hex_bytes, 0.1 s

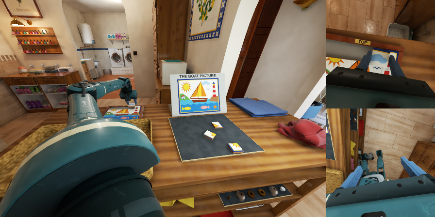R 392 44 -92, 0 100 0, 55 0 -84, 110. L -241 381 749, 0 90 44, 100 -1 3, 49. Base. Head 57 30. Camera 443, 0 50 87, 100 0 0

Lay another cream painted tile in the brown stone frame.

8008008008008008000007F07EB8318258017E29B3800800800800800
